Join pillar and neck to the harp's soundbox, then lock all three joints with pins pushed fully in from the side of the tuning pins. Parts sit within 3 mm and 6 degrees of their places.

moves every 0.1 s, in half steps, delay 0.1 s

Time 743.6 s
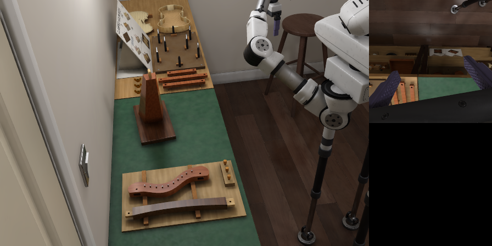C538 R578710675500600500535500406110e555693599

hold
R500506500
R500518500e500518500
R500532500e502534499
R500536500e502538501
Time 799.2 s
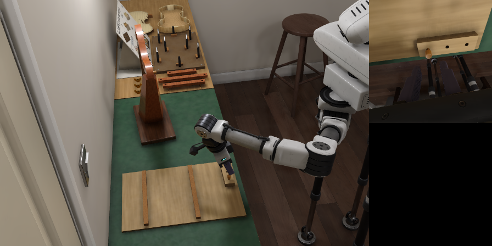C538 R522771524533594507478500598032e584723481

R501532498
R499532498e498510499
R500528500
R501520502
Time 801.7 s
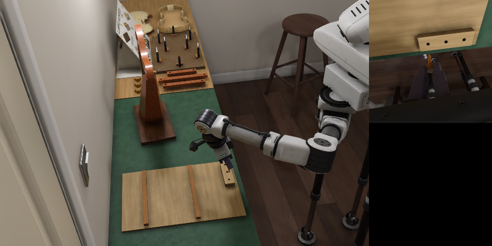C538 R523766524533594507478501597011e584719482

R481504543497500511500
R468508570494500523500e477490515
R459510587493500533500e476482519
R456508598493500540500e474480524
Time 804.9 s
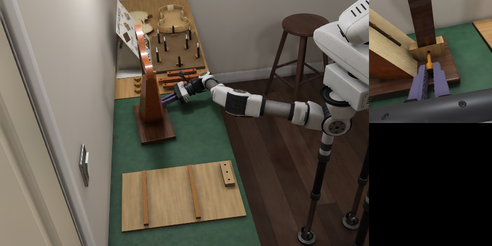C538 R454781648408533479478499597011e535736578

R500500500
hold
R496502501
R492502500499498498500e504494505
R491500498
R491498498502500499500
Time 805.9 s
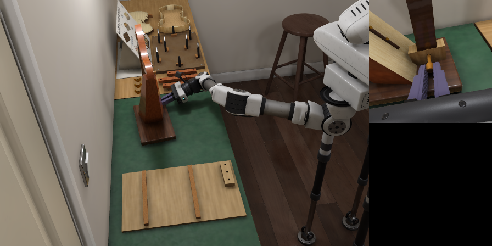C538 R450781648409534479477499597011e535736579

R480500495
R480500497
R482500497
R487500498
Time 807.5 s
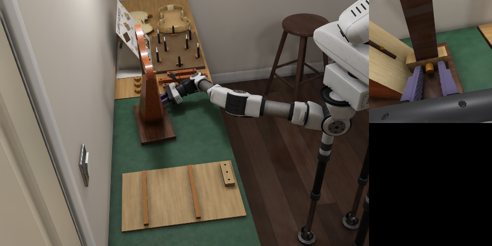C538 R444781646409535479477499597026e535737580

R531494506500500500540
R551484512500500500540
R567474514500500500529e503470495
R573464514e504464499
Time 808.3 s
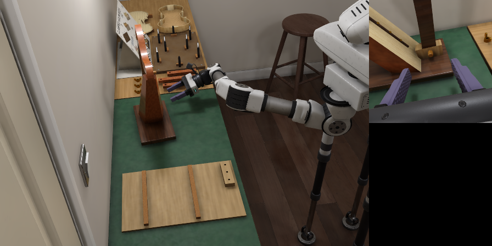C538 R465772651408534479478499597070e536728578

hold
hold
hold
hold
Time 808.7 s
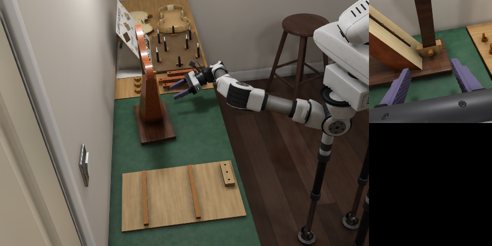C538 R468770651408534479477499597070e536727578

hold
hold
hold
hold
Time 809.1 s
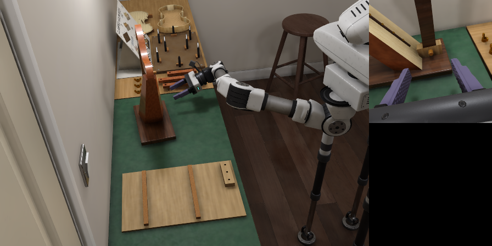C538 R468770651409535479477499597070e536727578

hold
hold
hold
hold
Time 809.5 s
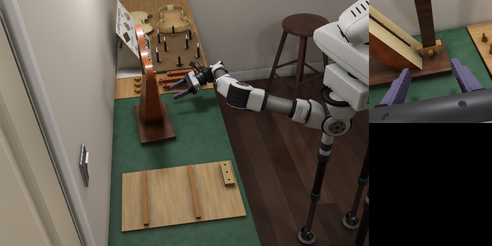C538 R468770651409535479477499597070e536727578

done
